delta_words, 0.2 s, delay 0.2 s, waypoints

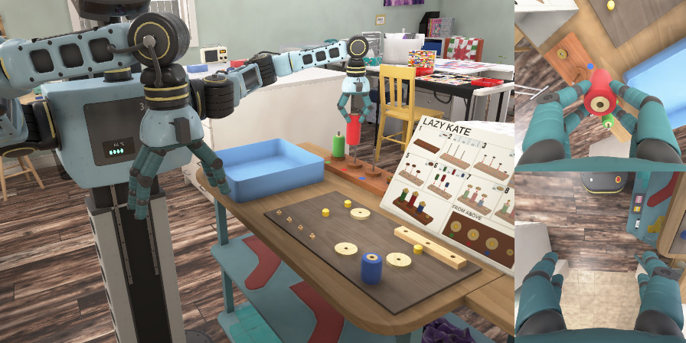R -128 254 557, 0 100 0, 85 0 53, 112, tips 19 -66 131, 19 66 131, -19 66 131, -19 -66 131. L 297 349 1295, -1 100 -1, -99 -1 10, 22, tips 19 19 130, 19 -19 130, -19 -19 130, -19 20 130. Base. Camera 1408, -2 37 93, 100 5 0

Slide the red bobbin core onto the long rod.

R right 0 L right 20 up 26 away 61 tipaway 1 close 15t500492497i500513495m500513496r500487496 B500500500
